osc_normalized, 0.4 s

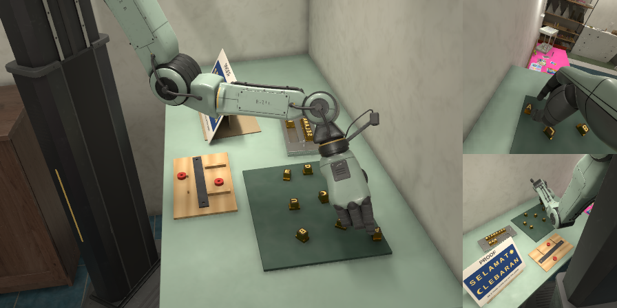R 697 14 62, 30 17 -94, 41 -91 -3, 14, tips 19 33 148, 20 79 150, 8 53 89, -14 49 79. Base. Camera 847 -740 757, -45 70 -56, 87 49 -8

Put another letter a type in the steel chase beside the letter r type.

[0.077, 0.040, -0.060, 0.000, 0.000, 0.000, 0.76, 0.000, 0.000, 0.000, 0.000, 0.000, 0.000, 0.000, 0.000, 0.000, 0.000, 0.000, 0.000, 0.000, 0.000, 0.000]
